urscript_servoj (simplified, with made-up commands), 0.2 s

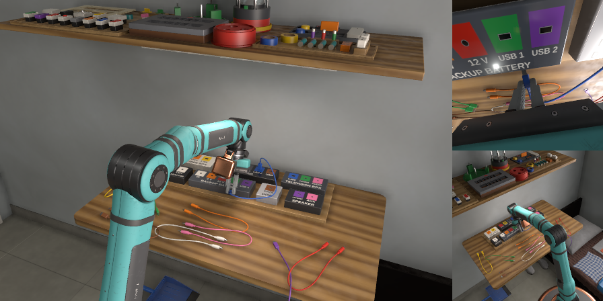R joints -9 15 92 -5 96 168, 708 79 60, -37 -13 -92, 35 -94 0, 12. Base. Camera -248 -594 864, 71 52 -48, 59 -81 1
servoj([-0.1486, 0.2607, 1.6006, -0.0794, 1.6742, 2.9399])
rq_move(227)
set_base([0.000, 0.000, 0.0000])

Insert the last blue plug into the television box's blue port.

servoj([-0.1536, 0.2863, 1.5553, -0.0735, 1.6799, 2.9432])
rq_move(233)
set_base([0.000, 0.000, 0.0001])
